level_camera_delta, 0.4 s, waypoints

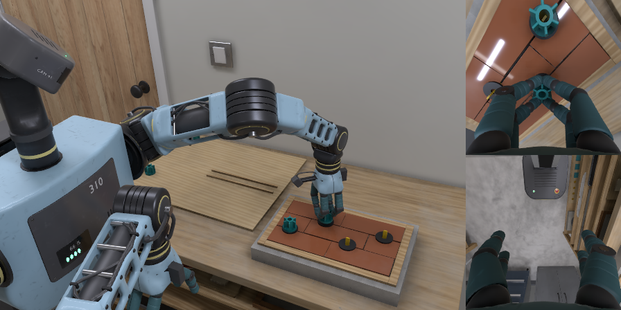R -161 620 526, 0 100 0, 48 0 88, 112, tips 19 -66 131, 19 66 131, -19 66 131, -19 -66 131. L 187 746 924, 0 100 1, -20 -1 98, 0, tips 19 5 130, 19 -8 130, -19 -9 129, -19 5 130. Base. Camera 832, -4 52 86, 100 7 0

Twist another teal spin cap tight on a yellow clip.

R500500500 L500499500500559500503t500505500i500496500m500496500r500504500 B500500499
